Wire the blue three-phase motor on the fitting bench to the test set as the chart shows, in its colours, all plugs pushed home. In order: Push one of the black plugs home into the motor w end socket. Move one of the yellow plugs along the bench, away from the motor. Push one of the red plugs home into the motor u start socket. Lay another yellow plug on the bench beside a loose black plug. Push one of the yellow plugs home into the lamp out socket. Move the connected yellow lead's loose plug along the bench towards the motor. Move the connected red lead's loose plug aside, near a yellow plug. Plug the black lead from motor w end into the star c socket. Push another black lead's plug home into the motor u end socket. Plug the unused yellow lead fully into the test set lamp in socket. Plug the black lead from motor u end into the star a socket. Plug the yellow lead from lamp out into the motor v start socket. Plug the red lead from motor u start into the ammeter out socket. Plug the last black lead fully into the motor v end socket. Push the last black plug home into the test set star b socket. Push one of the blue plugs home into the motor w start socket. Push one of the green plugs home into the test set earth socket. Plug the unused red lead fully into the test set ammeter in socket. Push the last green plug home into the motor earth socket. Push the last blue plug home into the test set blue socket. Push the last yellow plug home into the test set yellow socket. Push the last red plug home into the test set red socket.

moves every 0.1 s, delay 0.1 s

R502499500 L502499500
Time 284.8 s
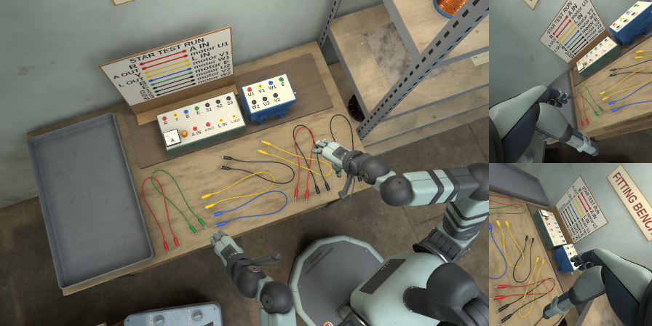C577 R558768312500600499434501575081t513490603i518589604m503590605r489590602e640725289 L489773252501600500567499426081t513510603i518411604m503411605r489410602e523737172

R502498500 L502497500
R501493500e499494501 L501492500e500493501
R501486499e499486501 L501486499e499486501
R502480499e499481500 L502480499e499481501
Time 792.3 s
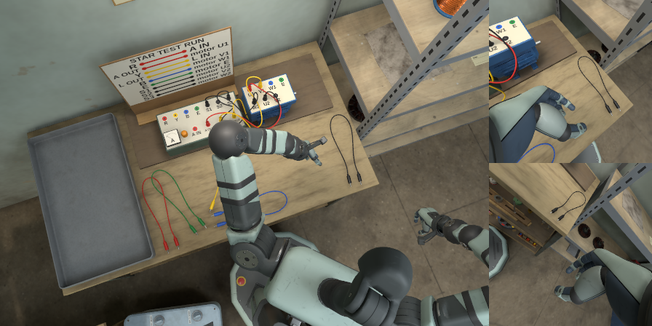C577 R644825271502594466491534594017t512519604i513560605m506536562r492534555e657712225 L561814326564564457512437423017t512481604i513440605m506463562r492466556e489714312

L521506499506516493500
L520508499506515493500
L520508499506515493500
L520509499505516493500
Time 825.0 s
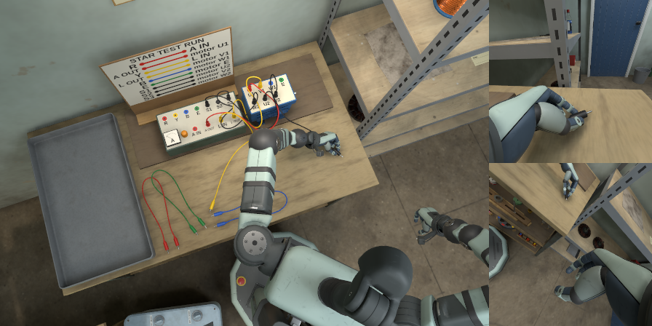C577 R644825271502594466491534594017t512519604i513560605m506536562r492534555e657712225 L586855346553572455435500424001t514471605i513452606m505463559r491466553e513766325

L496447499510503507500t500489496i502511496m500500497r500500498
L494448500510503508500t501487496i502513495r500500498
L490448502510503508500t502485495i502516494m500500498r500500498
L484451504510503508500t502483494i502517493m500500498r500499498
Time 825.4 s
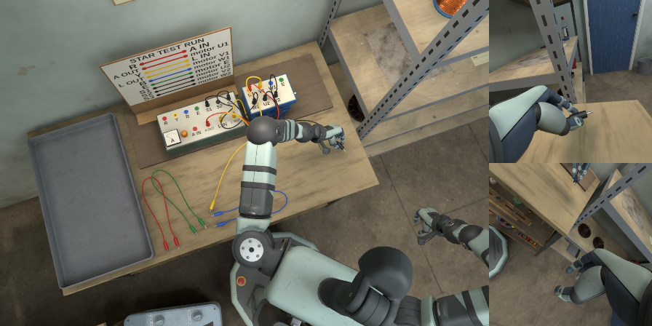C577 R644825271502594466491534594017t512519604i513560605m506536562r492534555e657712225 L584834346543583464432504427002t513471605i514452606m505463556r492466550e511740325

L478454506510503508500t502481493i502519492r500499498
L474457507509503508500t502483494i503517493m500499498
L468460509510503508500t502485495i502515494r500499499
L464464511510502508500t503483494i502517493
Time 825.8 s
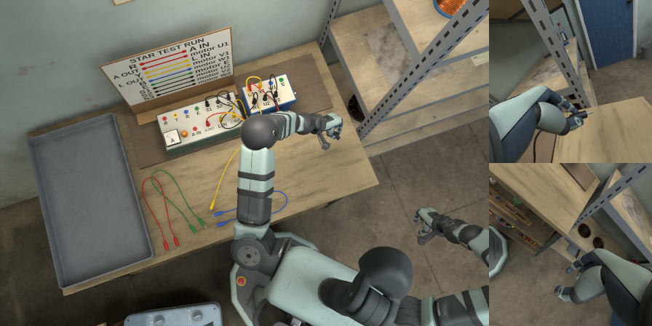C577 R644825271502594466491534594017t512519604i513560605m506536562r492534555e657712225 L575814349532592476428507431001t513471605i514452606m505463554r491465548e507718316

L461468513510502508500t502489497i502511496r500499499
L459473513510503508500t502487496i502513495r500499499
L457477514509503508500t502490497i502510496
L456479515509503508500
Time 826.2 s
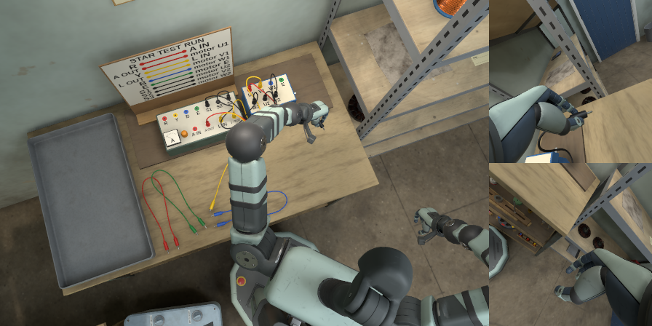C577 R644825271502594466491534594017t512519604i513560605m506536562r492534555e657712225 L558800355520597490425508435002t514472605i513452606m505462553r491464547e498705307

L455482514510503508500
L454485514510502508500
L454487514510502508500
L453490515510503508500
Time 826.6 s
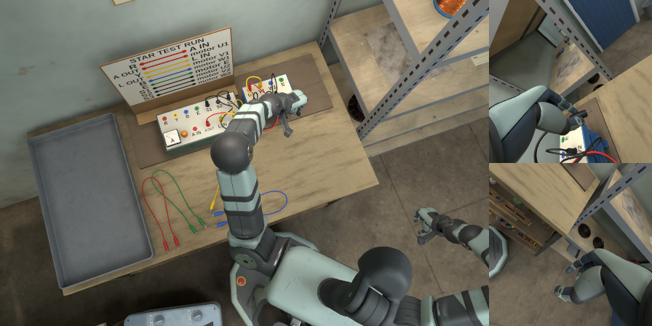C577 R644825271502594466491534594017t512519604i513560605m506536562r492534555e657712225 L538792362508600504421508439003t515472605i514452606m505462553r491464547e491700299

L452493516510503508500
L453495515510502508500
L453498515510502508500
L452501515510502508500
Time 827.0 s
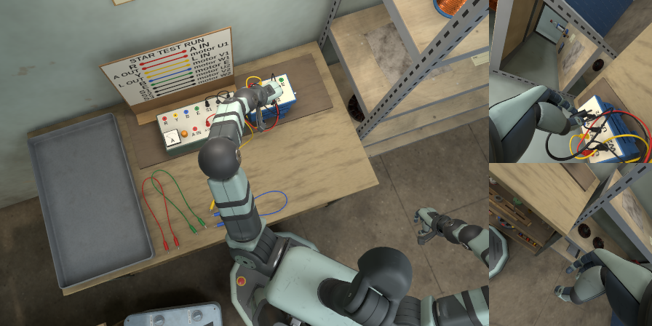C577 R644825271502594466491534594017t512519604i513560605m506536562r492534555e657712226 L517789370497598519418508443003t515472605i514452605m505462553r491464547e485699296

L452505515510503508500
L453508515510503508500
L454513514510502508500t500488496i501511496e481517508
L456518514510502507500t500489497i501510497e480520510
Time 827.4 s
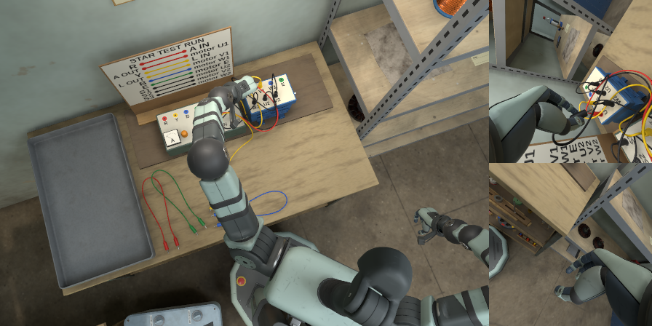C577 R644825271502594466491534594017t512519604i513560605m506536562r492534555e657712226 L496791377486593534415506448003t515472605i514452605m505462553r491464547e479702297

L459525512510502507500e482524514
L464532511511502508500i502511496e484528516
L473540508511502508500t501487496i502514495e486533517
L482545505510503508500t501489496i502512496e487536518
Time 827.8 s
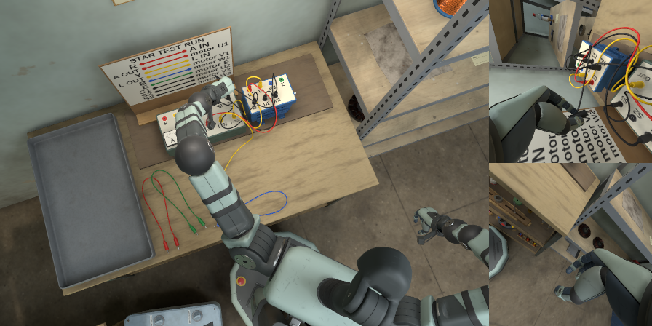C577 R644825271502594466491534594017t512519604i513560605m506536562r492534555e657712226 L478802384478585548412504452002t514472605i513451606m505462553r491464547e470712302

L490544501509503507500t501487495i502513495
L496540499508502506500t501489496i502511496
L499532498506501504500t500490497
L500522498504500503500t499489497i502512496
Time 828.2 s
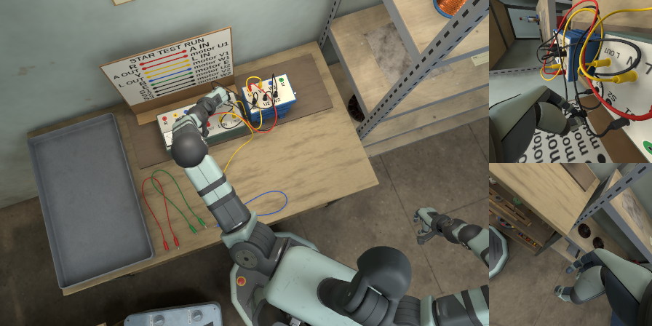C577 R644825271502594466491534594017t512519604i513560605m506536562r492534555e657712226 L472821386471575560410501456002t514471604i513451606m505462553r491464547e465728309

L500511498503500502500t500490497i502511496
Lt500490497
hold
hold
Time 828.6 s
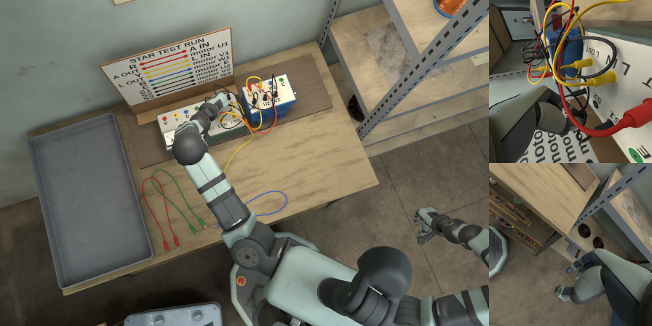C577 R644825271502594466491534594017t512519604i513560605m506536562r492534555e657712226 L472827386469571563410500456002t513471605i514451606m505462553r491464547e465733311

hold
hold
hold
L501499499
hold
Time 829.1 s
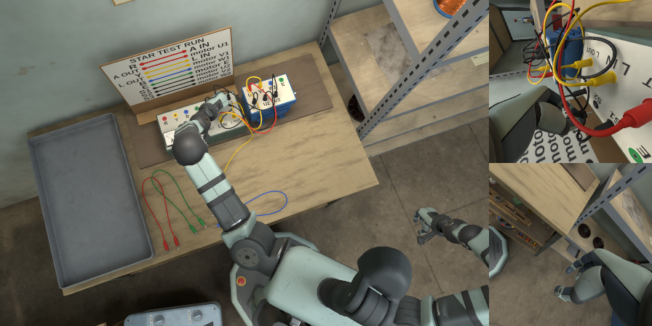C577 R644825271502594466491534594017t512519604i513560605m506536562r492534555e657712226 L472827386469571563410500456002t512471604i514451606m505462553r491464547e465733311

hold
hold
L504499498501500497500
L507499498502500495500
L505502499
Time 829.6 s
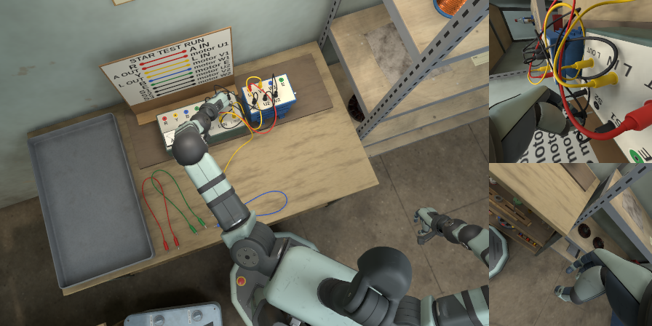C577 R644825271502594466491534594017t512519604i513560605m506536562r492534555e657712226 L472827386470572563410501456002t512471604i514451606m505462553r491464547e464733311

L502505499
L501506499
L501506499
L502503501
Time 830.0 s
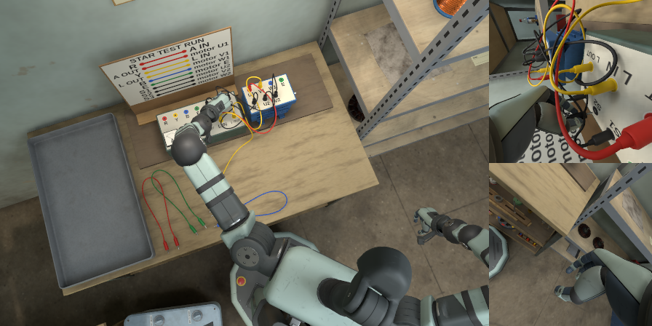C577 R644825271502594466491534594017t512519604i513560605m506536562r492534555e657712226 L474829386472572564410504456002t512471604i514451606m505462553r491464547e464736311

L503500503
L504499505
L504500505
L503499505
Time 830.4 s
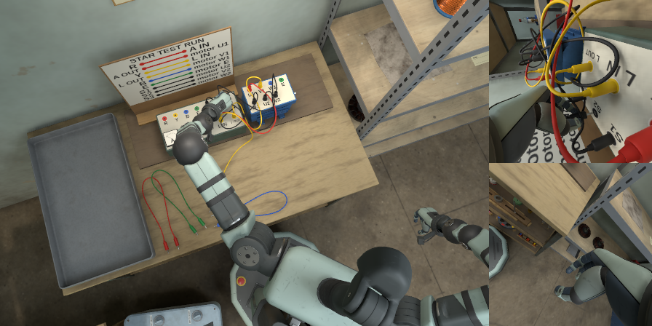C577 R644825271502594466491534594017t512519604i513560605m506536562r492534555e657712226 L475830388472572564410504456002t511471604i514451606m505462553r491464547e465737312

L503498504
L502499501
hold
L499498496
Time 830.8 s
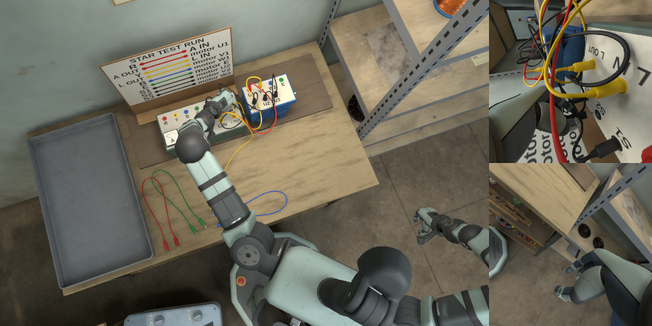C577 R644825271502594466491534594017t512519604i513560605m506536562r492534555e657712226 L476831390472572564410504456002t512471605i514451606m505462553r491464547e466738313

L497498493
L496499492
L496499492e494499495
hold
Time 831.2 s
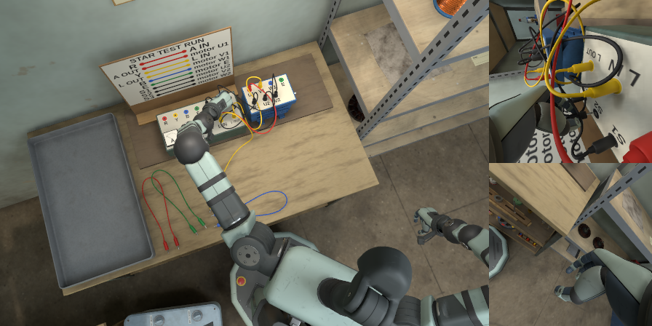C577 R644825271502594466491534594017t512519604i513560605m506536562r492534555e657712226 L475830388472572564410504456002t512471605i514451606m505462553r491464547e465737312

L499499497
hold
hold
hold
L499499499501500498500
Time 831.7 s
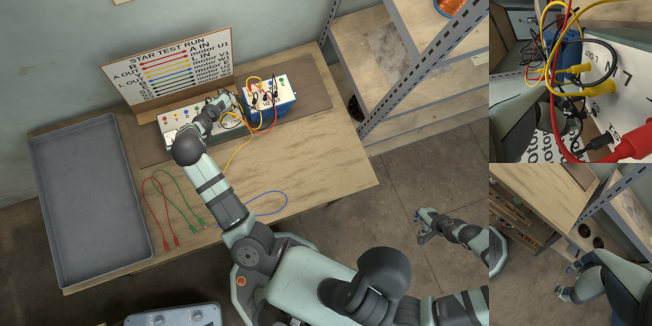C577 R644825271502594466491534594017t512519604i513560605m506536562r492534555e657712225 L474830387472572564410504456002t512471605i514451606m505462553r491464547e463737311

L499499498502500497500
L499501498501500498500
L500502499
L500502499
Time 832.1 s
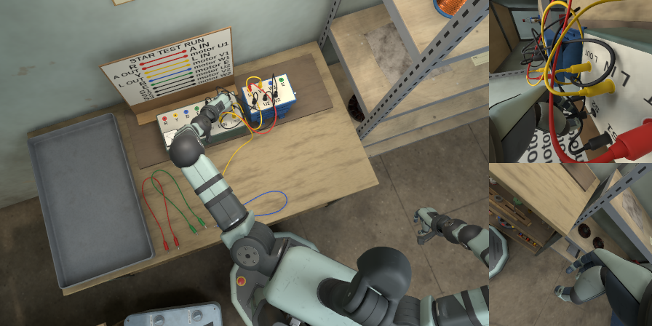C577 R644825271502594466491534594017t512519604i513560605m506536562r492534555e657712225 L474831387474572565410508456002t512471605i514451606m505462553r491464547e462739311

L500502499
hold
L500500498
hold
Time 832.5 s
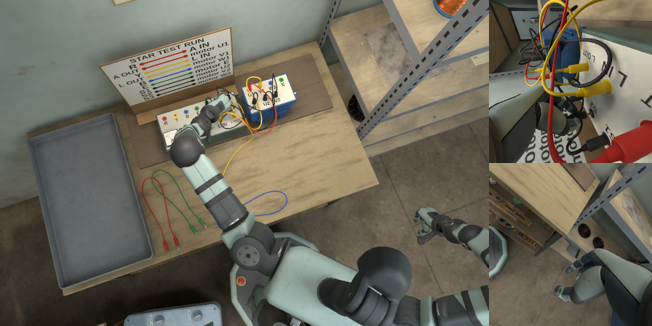C577 R644825271502594466491534594017t512519604i513560605m506536562r492534555e657712225 L474832387474571565410508456002t511471604i514451606m505462553r491464547e462740311

hold
hold
L499500498503500497500t502489497i501512496
L498500497505500495500t502487496i502514495
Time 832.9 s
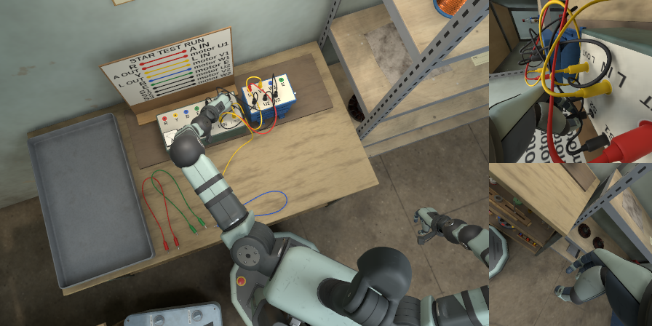C577 R644825271502594466491534594017t512519604i513560605m506536562r492534555e657712225 L474832387475571565410508456002t511471604i514451606m505462553r491464547e462740311

L498500497504500497500t503489497i502512496
Lt503487496i503514495
Lt503485495i503516494
Lt503483494i503518493
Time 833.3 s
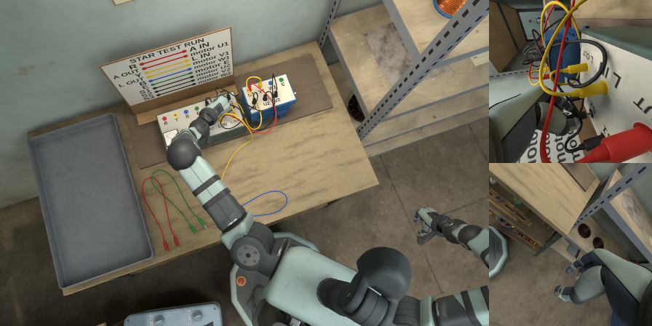C577 R644825271502594466491534594017t512519604i513560605m506536562r492534555e657712225 L474832386477569569411514457002t511471604i515451606m505462553r491464547e460743310

Lt503481493i502520491
Lt503480492i499521490
hold
Lt505480492
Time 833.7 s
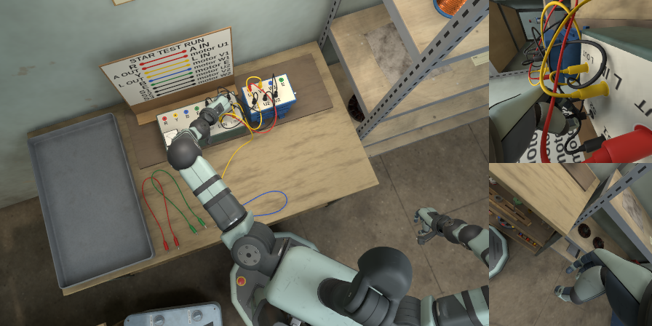C577 R644825271502594466491534594017t512519604i513560605m506536562r492534555e657712225 L474832386477569568411514457000t509470604i516453606m505462553r491464547e460743310

hold
hold
L497500498502500495500
L496500497503500491500
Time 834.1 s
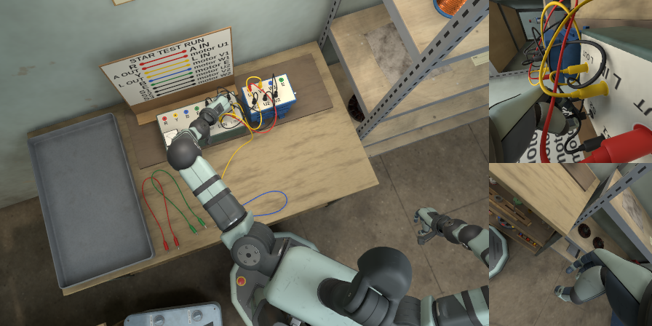C577 R644825271502594466491534594017t512519604i513560605m506536562r492534555e657712225 L474832386478569569411515457000t509470604i516453606m505462553r491464547e460743310

L496500497502500494500
hold
L498500499
hold
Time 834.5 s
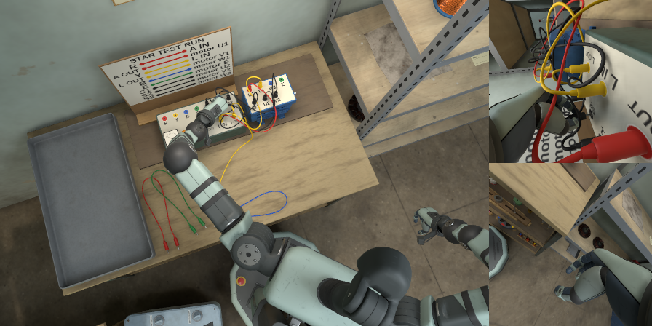C577 R644825271502594466491534594017t512519604i513560605m506536562r492534555e657712225 L473832386483569570412522457000t509470604i516453606m505462553r491464547e457746308

hold
hold
L500500499
L501500499
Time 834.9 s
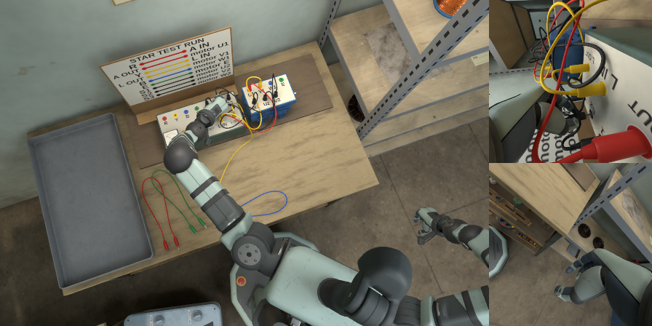C577 R644825271502594466491534594017t512519604i513560605m506536562r492534555e657712226 L473832386483569570412522457000t509470604i516453606m505462553r491464547e457747308

L501501498
L500501498
L499502499
L498502500
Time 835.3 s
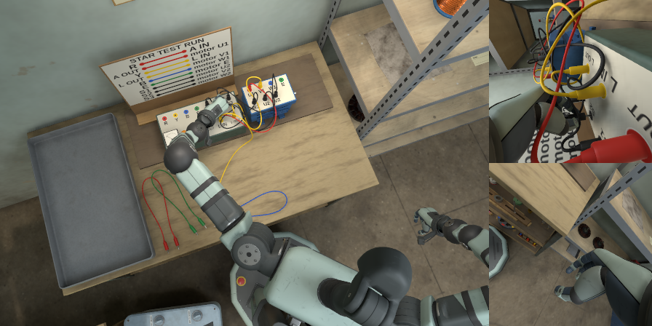C577 R644825271502594466491534594017t512519604i513560605m506536562r492534555e657712226 L474832386483569570412522457000t508469604i516453606m505462553r491464547e457747309

L499502499
L500502498500500500500
L500502496
L498502496
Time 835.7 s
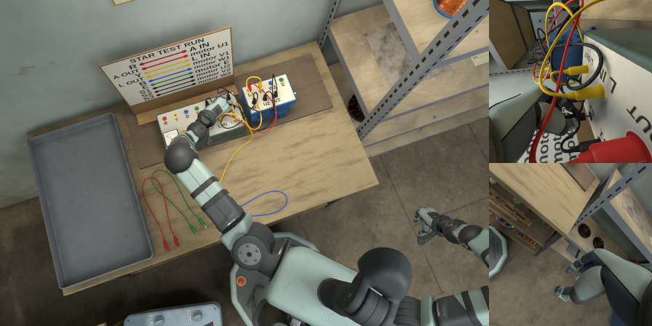C577 R644825271502594466491534594017t512519604i513560605m506536562r492534555e657712226 L474833386484569571412523457000t507469604i516453606m505462553r491464547e457747309

L497502496
L496502497
L496502499
L496503500
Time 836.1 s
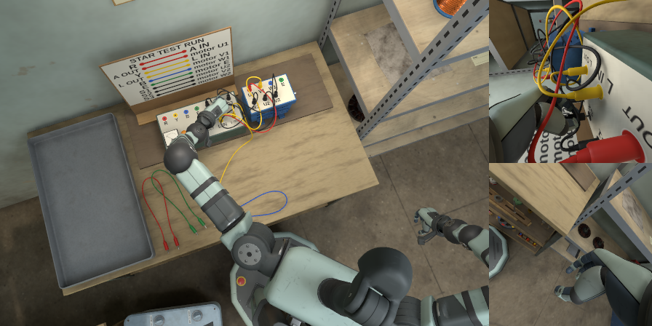C577 R644825271502594466491534594017t512519604i513560605m506536562r492534555e657712226 L474833385484569571412523458000t507469604i516453606m505462553r491464547e457747308

L497503501
L498503501
L499503500
L500502498
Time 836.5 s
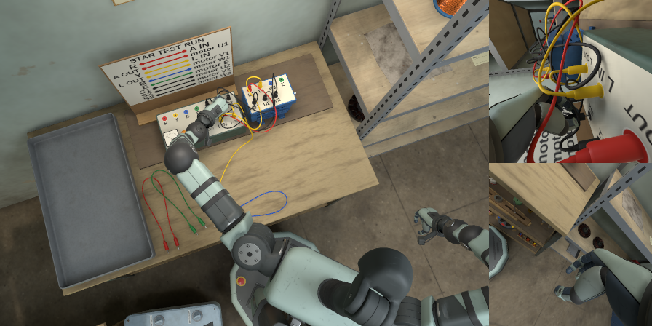C577 R644825271502594466491534594017t512519604i513560605m506536562r492534555e657712226 L474833386484569571412523458000t507469604i516453606m505462553r491464547e457748309

hold
hold
hold
L498501498
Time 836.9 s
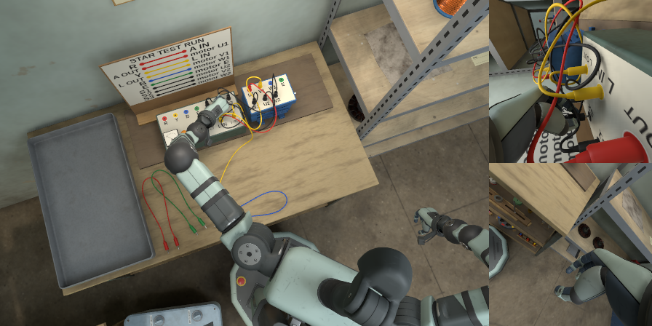C577 R644825271502594466491534594017t512519604i513560605m506536562r492534555e657712226 L474833386484569571412523457000t507469604i516453606m505462553r491464547e457748309

L498500498
L498501499
hold
L499502499
